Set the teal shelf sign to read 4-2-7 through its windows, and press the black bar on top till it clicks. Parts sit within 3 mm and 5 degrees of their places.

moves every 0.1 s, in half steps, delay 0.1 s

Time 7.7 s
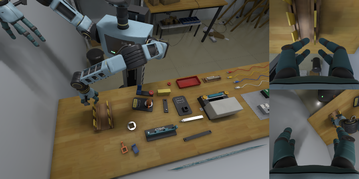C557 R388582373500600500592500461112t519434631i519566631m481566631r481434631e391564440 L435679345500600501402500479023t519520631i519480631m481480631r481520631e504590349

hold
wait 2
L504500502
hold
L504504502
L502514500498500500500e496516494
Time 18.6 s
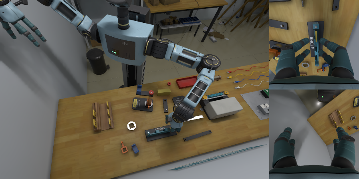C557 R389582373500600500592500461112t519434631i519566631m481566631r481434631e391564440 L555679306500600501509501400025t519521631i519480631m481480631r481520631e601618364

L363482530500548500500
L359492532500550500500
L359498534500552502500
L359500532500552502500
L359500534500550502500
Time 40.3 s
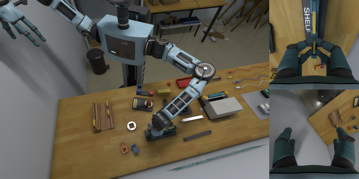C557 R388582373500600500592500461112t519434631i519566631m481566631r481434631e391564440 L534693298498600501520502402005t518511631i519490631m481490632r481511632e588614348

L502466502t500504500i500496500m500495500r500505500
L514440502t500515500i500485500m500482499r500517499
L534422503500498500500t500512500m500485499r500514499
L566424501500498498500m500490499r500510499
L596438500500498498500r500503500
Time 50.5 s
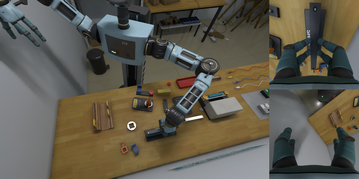C557 R389582373500600500592500461112t519434631i519566631m481566631r481434631e391564440 L550689302499600501522502403013t519515629i519486630m481485630r481514630e598618359

L498496502
L498494502
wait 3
L496496502t500484493i500526486m500526486r500474486
Lt500500499i500500499m500500499r500500499
Lt500502500i500498500m500498500r500502500
Lt500504500i500496500m500496500r500504500
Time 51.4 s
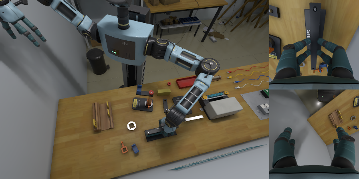C557 R389582373500600500592500461112t519434631i519566631m481566631r481434631e391564440 L550689302498600501522502403016t519516629i519484630m481483630r481516631e598618359

L498496502t500511501i500489500m500489500r500512500
L500494502t500518501i500482500m500482500r500518500
L500482502t500513501i500486500m500487500r500514500
L500464504i500492500r500508500
L498436512m500498500
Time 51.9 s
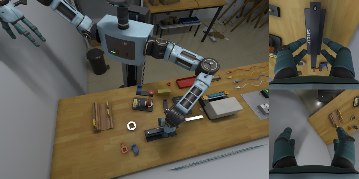C557 R388582373500600500592500461112t519434631i519566631m481566631r481434631e391564440 L550687302498600501522502403048t519533630i519468630m481468631r481531631e598618360

L496418526i500499501
L491418550
L487432568
L487454568
L489472554
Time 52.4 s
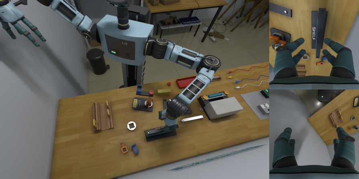C557 R388582373500600500592500461112t519434631i519566631m481566631r481434631e391564440 L548672310498600500522501403050t519533631i519467631m481467631r481533631e602618366

L493486534
hold
hold
hold
hold
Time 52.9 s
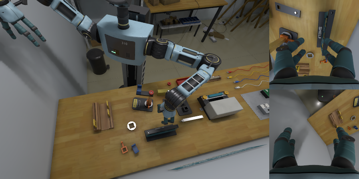C557 R388582373500600500592500461112t519434631i519566631m481566631r481434631e391564440 L547669315499600501522501403050t519533631i519467631m481467631r481533631e603618368

hold
hold
hold
hold
hold
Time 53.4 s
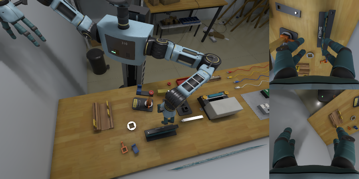C557 R388582373500600500592500461112t519434631i519566631m481566631r481434631e391564440 L547669315498600501522502403050t519533631i519467631m481467631r481533631e603618367

hold
hold
hold
hold
hold
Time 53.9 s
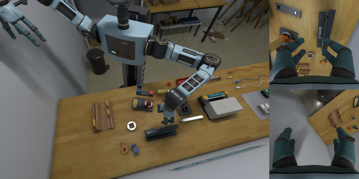C557 R388582373500600500592500461112t519434631i519566631m481566631r481434631e391564440 L547669315498600501522502403050t519533631i519467631m481467631r481533631e603618367

done
